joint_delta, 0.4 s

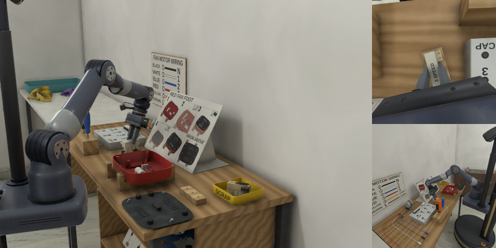R joints -47 59 49 8 92 19, 397 416 67, -33 -15 -93, -45 89 2, 24. Torso joints 440. Base. Camera 144 -1387 617, 26 93 -25, 96 -27 0

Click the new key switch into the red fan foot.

R493475470482562454478 B500500500
